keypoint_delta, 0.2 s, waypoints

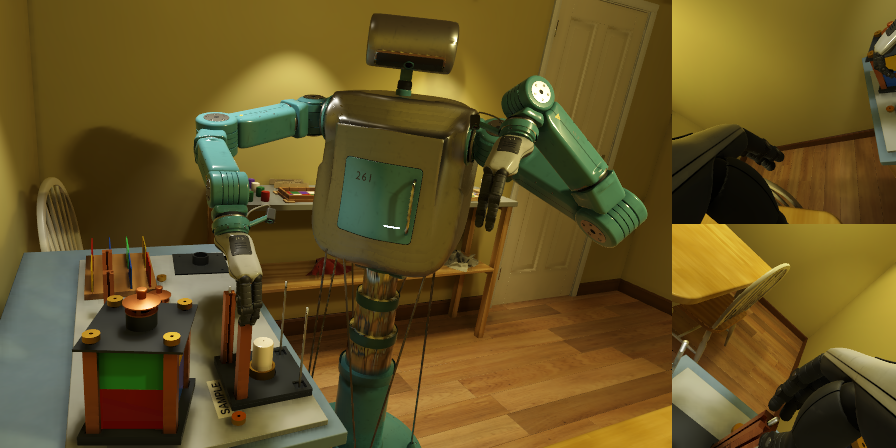R -113 408 752, 2 100 -1, 39 -2 -92, 22, tips 15 28 125, 24 64 126, 7 65 126. L 288 197 801, 0 100 0, 42 0 91, 96, tips 15 12 123, 21 -106 124, 4 -106 125. Base. Camera 1384, 3 29 96, 99 -11 0

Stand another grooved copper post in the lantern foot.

R466468518490501521508500480t500489499i500512499m500511499 L500500500 B500500500
